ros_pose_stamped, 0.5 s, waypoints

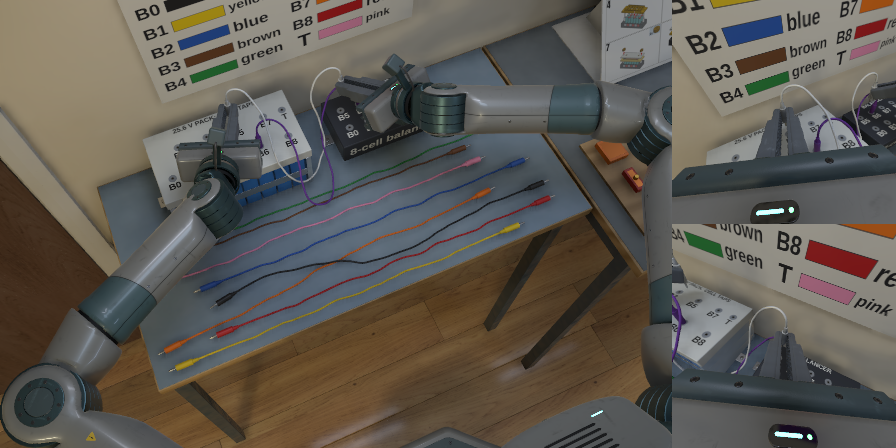R 826 -86 142, 80 30 -52, 36 -93 1, 9. L 832 139 178, 87 -33 -36, -35 -93 -1, 9. Base. Camera 120 213 1101, 42 -16 -89, -40 -92 -3
right_pose: {position: {x: 0.8257, y: -0.0857, z: 0.1424}, orientation: {x: -0.858, y: -0.161, z: -0.481, w: 0.083}}
right_gripper: {position: 0.0092}
left_pose: {position: {x: 0.8317, y: 0.1394, z: 0.1779}, orientation: {x: 0.811, y: -0.152, z: 0.557, w: 0.098}}
left_gripper: {position: 0.0092}
base: {forward: 0.0000, left: 0.0000, turn_left: 0.000}

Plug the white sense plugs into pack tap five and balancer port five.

right_pose: {position: {x: 0.8302, y: -0.0833, z: 0.0952}, orientation: {x: -0.854, y: -0.151, z: -0.491, w: 0.086}}
right_gripper: {position: 0.0000}
left_pose: {position: {x: 0.8369, y: 0.1361, z: 0.1544}, orientation: {x: 0.807, y: -0.141, z: 0.565, w: 0.099}}
left_gripper: {position: 0.0002}
